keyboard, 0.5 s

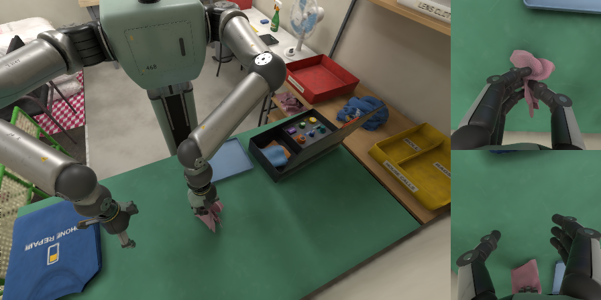R -312 692 190, 0 100 0, -36 -1 93, 88, tips 0 -54 145, 23 51 147, 0 52 147, -23 52 147. L -72 710 271, 0 100 -1, 93 1 36, 3, tips 0 12 145, 23 0 145, 0 -9 147, -23 -2 146. Base. Camera 820, 0 81 59, 100 0 0

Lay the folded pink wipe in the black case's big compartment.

L> a6 r36 w8 x3
